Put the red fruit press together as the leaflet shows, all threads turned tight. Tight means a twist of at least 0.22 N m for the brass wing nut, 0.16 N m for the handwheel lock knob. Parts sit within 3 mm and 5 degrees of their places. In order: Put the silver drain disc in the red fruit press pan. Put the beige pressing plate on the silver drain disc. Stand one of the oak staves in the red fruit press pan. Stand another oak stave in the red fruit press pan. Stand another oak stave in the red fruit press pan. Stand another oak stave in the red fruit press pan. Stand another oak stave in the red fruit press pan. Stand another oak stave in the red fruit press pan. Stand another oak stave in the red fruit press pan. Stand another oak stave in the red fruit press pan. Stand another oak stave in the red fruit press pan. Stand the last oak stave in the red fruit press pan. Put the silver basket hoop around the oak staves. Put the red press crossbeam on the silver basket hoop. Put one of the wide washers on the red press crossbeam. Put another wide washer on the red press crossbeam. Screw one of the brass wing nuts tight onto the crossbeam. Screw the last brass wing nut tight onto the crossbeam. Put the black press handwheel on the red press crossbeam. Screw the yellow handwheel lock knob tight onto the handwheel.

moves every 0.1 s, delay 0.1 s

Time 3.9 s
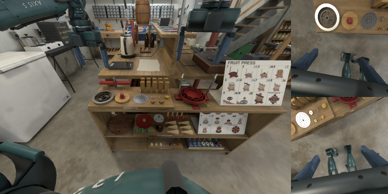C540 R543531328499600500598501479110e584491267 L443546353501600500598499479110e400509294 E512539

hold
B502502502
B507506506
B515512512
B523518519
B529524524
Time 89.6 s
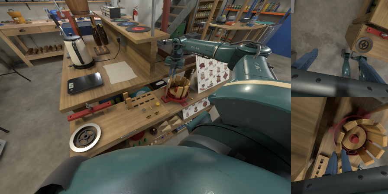C546 R545597396499600501591501458011e588537333 L367540275501600500581499558110e382503204 E465546

hold
R499501500
R499503500
R500505500
R500506499
R500506499
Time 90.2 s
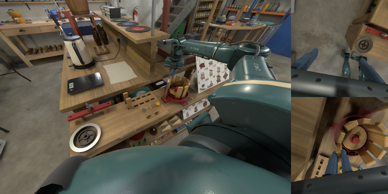C546 R544599396499600501591501458011e587537333 L367540275501600500581499558110e382503204 E465546

R500505500
R500505501
R500505500
R500505500
R500505500
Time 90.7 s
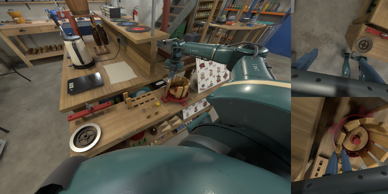C546 R544602396499600501591501458011e587538334 L367540275501600500581499558110e382503204 E465546

R500505500
R500505500
R500505500
R500505500
R500504500
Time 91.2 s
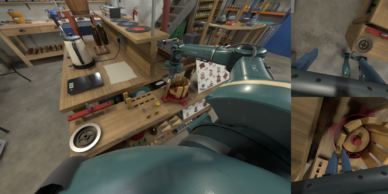C546 R544605396499600501591501458011e587539334 L367540275501600500581499558110e382503204 E465546

R500503500
hold
hold
R500501500500500500515
hold
hold
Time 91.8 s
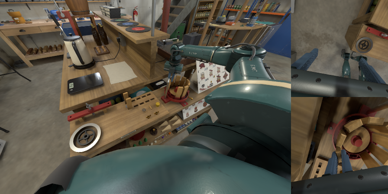C546 R544606396499600501591501458016e587539334 L367540275501600500581499558110e382503204 E465546

hold
R499493500
R498482499
R493475495500502500500
R484477490500505500500e500492499
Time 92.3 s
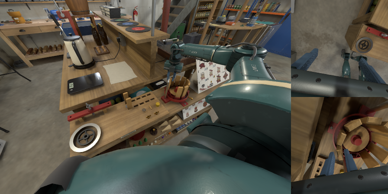C546 R544602395499600501591501458026e587538334 L367540275501600500581499558110e382503204 E465546

R473483485500507500500e496492501
R462489478500509500500e492493505
R454495473500512500500e489498507
R450499471500513501500e485499509
R449503470499513501500
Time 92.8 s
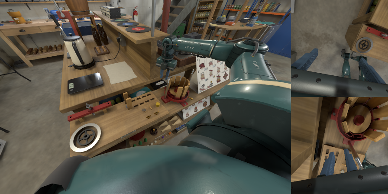C546 R527594385499600501583501445026e584535335 L367540275501600500581499558110e382503204 E465546

R448505469499513500500
R448507469500513500500
R449509470500514500500
R449510470499514501500e464499512
R448510470499513501500e462501511
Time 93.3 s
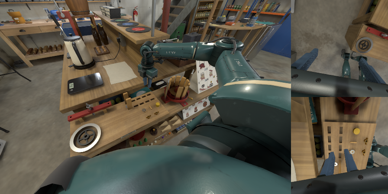C546 R499597368499600501567501426026e570536342 L367540275501600500581499558110e382503204 E465546

R452510472500512500500e460504509
R460510476500511500500e465504506
R470509482500508501500e473504504
R480507488500505501500e482503502
R489505494500503500500
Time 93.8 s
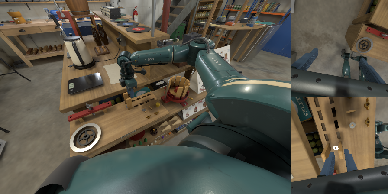C546 R476603354499600500550500414026e551537346 L367540275501600500581499558110e382503204 E465546

R496502498
hold
hold
R500508500
R500516500
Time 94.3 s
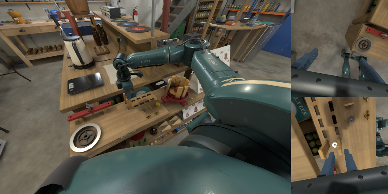C546 R473604353499600500548500412026e548538346 L367540275501600500581499558110e382503204 E465546

R500519500
R500516500
R501510500
R500503500500500501474
hold
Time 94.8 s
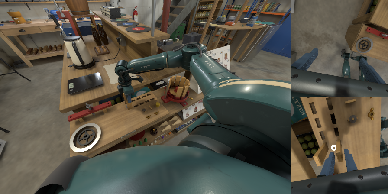C546 R473612353499600500548500412026e547541346 L367540275501600500581499558110e382503204 E465546

hold
hold
hold
hold
R500487500
R501474501500501500500
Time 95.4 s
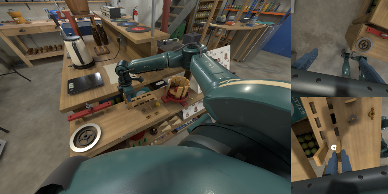C546 R473612353498600500548500412011e547541346 L367540275501600500581499558110e382503204 E465546

R506471501500503500500
R514475500500506499500
R528480500500512499500
R540485501500517500500
R552490502500522500500
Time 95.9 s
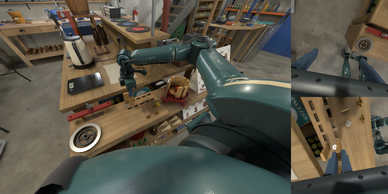C546 R480599353499600500539501408011e555536346 L367540275501600500581499558110e382503204 E465546

R560493504500526500500
R564496507499528500500e559499476
R564498509499528500500e554499472
R563500512500528499500
R562502516500528499500
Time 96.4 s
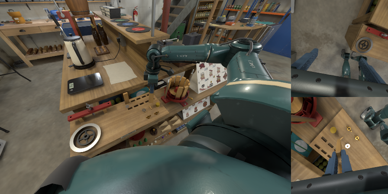C546 R512595356498600500491500400011e585535335 L367540275501600500581499558110e382503204 E465546

R560502523500528500500
R556503528500527500500
R545503531500524499500
R532503531500520499500
R519503525500514500500
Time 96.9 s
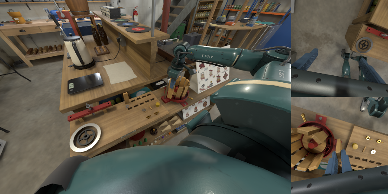C546 R542597369498600500443499418011e601537321 L367540275501600500581499558110e382503204 E465546

R510502517501508500500
R503501508501504500500
R500500502
hold
hold
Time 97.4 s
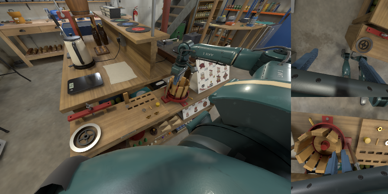C546 R548597377498600501431499427011e601538322 L367540275501600500581499558110e382503204 E465546

R500500500
R500502500
R500503500
R500505500
R500505500
R500505500
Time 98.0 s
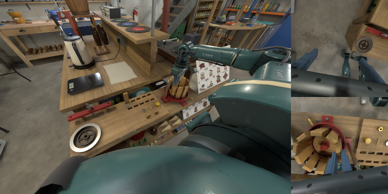C546 R548599377498600501431499427011e601538322 L367540275501600500581499558110e382503204 E465546

R500505500
R500506500
R500506500
R500505500
R499505500
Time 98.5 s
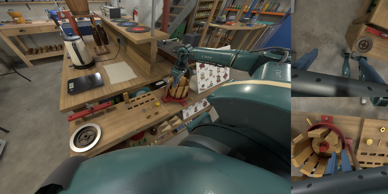C546 R548602377498600501431499427011e601538322 L367540275501600500581499558110e382503204 E465546

R499505500
R500505500
R500505500
R500505500
R500504500
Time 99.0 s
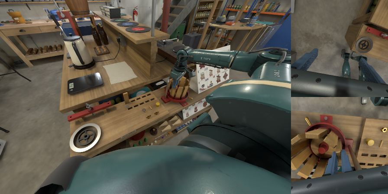C546 R548605377498600501431499427011e600538323 L367540275501600500581499558110e382503204 E465546

R500503500
hold
hold
R500501500500500500515
hold
hold
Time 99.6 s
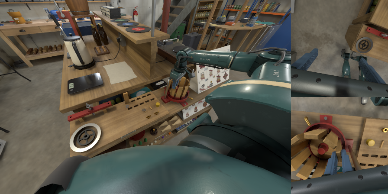C546 R548606377498600501431499427017e600538323 L367540275501600500581499558110e382503204 E465546

hold
R499492499
R499479498500499500500
R494466494500496500500
R487456486500492500500
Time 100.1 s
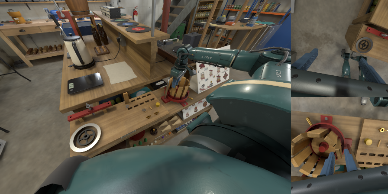C546 R547600376498600501432499426026e601538322 L367540275501600500581499558110e382503204 E465546

R476454479500486500500
R463459475500481499500
R451471477499477499500e478490520
R443484482499475500500e469486526
R440497488500474500500e461488529
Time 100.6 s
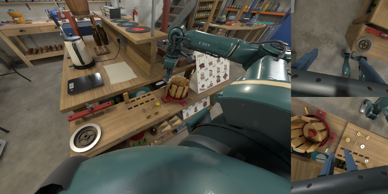C546 R529580365499600501460500408026e596535327 L367540275501600500581499558110e382503204 E465546

R439508493500474500500e456495529
R438516497499474500500e450500528
R437522500499475500500e448500524
R437526502500475501500
R438529505500474501500
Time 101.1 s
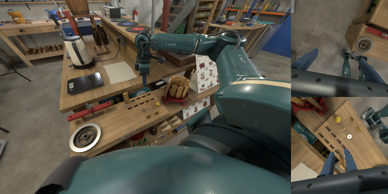C546 R495586362500600499509500400026e571531342 L367540275501600500581499558110e382503204 E465546

R443530506500476501500
R451529506501480501500
R463526506501484501500
R477522505501490501500
R488515504500495500500
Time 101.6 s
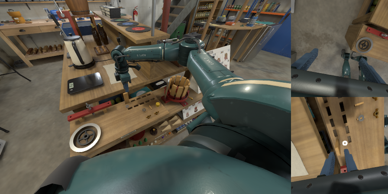C546 R468601364499600499545500411026e543537346 L367540275501600500581499558110e382503204 E465546

R496507502500498500500
hold
hold
hold
hold
R500508500
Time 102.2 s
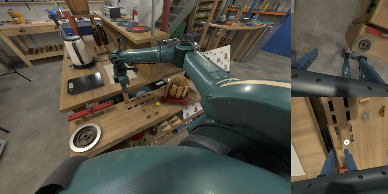C546 R466604365499600500548500412026e539539346 L367540275501600500581499558110e382503204 E465546

R500516500
R501519500
R501516500
R500509500
R500503500500500500474
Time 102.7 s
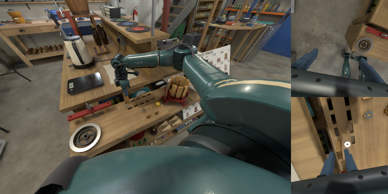C546 R467611365499600500548500412026e539542346 L367540275501600500581499558110e382503204 E465546

hold
hold
hold
hold
hold
hold
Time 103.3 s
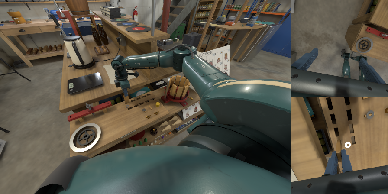C546 R467611365499600500548500412011e539543346 L367540275501600500581499558110e382503204 E465546

hold
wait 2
R499487500
R500474501
R505471503500498500500
R513475506500494500500
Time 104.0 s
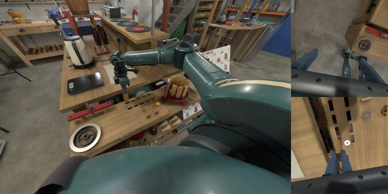C546 R467604365499600500548500412011e539540346 L367540275501600500581499558110e382503204 E465546

R524481512500488500500
R535485517500482500500
R546490521500477500500
R554493523500474500500
R559496521500472500500e543496492
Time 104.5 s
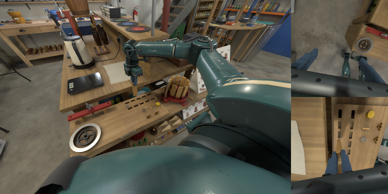C546 R485596374498600500573501432011e553536346 L367540275501600500581499558110e382503204 E465546

R560498519500471500500
R560500516500471499500
R561501514500471499500
R561502512500471500500
R561502509500472500500
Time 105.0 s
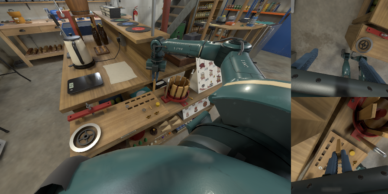C546 R518595383498600500598502479011e577536339 L367540275501600500581499558110e382503204 E465546

R554503506500475499500
R544503503500479499500
R531503501500485499500
R519502501500491500500
R508501501500496500500
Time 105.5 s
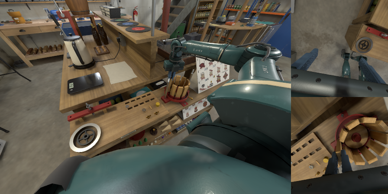C546 R542597386498600500599501517011e592537330 L367540275501600500581499558110e382503204 E465546

hold
hold
hold
R500502499
R500504499
R500505500
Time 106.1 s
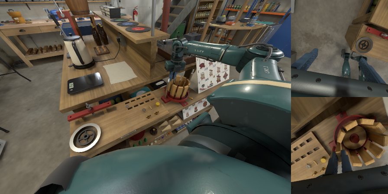C546 R543597386498600500598501519011e593537329 L367540275501600500581499558110e382503204 E465546

R500505500
R500505500
R500505500
R500506500
R500506500
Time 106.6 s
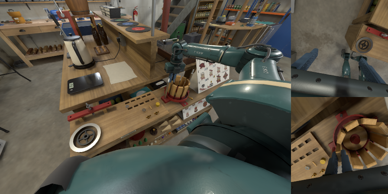C546 R543600386498600500598501519011e593538329 L367540275501600500581499558110e382503204 E465546

R500505500
R499505500
R499505500
R500505500
R500505500
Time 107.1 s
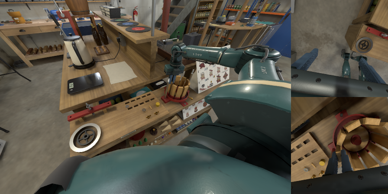C546 R543603386499600500598501519011e593539329 L367540275501600500581499558110e382503204 E465546

R500505500
R499505500
hold
hold
R500501500
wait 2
R500501500500500500515
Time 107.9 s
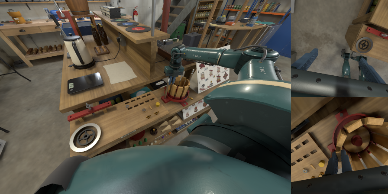C546 R543605386499600500598501519011e593539330 L367540275501600500581499558110e382503204 E465546

hold
hold
hold
R500493499
R500482500
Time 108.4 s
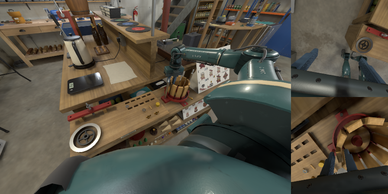C546 R543605386499600500598501519026e593539330 L367540275501600500581499558110e382503204 E465546

R496471500500501500500
R491465498500502500500e498491502
R480463495500505500500e493489505 Le500497499
R468465491500508500500
R457470484500511500504
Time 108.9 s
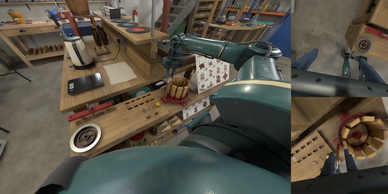C546 R537589384498600500599502514026e592536330 L367541275501600500581499558110e382503204 E465546

R449478476500513500500
R445488470500514500500
R445497466500515500500e472493515
R447504464499516500500
R449510462499516500500
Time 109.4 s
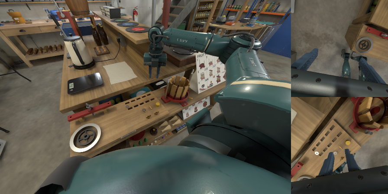C546 R509581369499600501599501488030e580532338 L367540275501600500581499558110e382502204 E465546

R450515459500516500500
R451519458500515501500
R452521457500515501500
R453522457500516501500e457504509
R454522456500516500500e451503506
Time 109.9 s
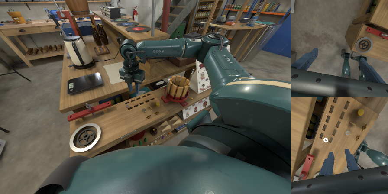C546 R482590346500600500592500460030e560533345 L367540275501600500581499558110e382502204 E465546

R454522455499516500500
R455522455499516501500
R455522454500515501500
R456523453500515500500
R456523453500516501500
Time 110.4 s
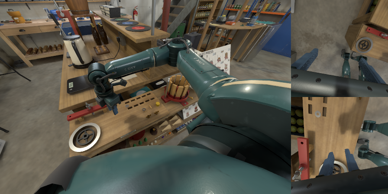C546 R457599318500600500576500435030e531535342 L367536274501600500582499557110e381500203 E465546

R457523453500516501500
R458522453500515501500
R461522456500514501500
R466521462500512500500
R475518471500509500500
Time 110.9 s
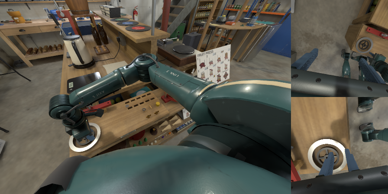C546 R434612293500600499554500416030e502544331 L367536274501600500582499557110e381500203 E465546

R484515482500506501500
R491510491500504501500
R496504497
hold
hold
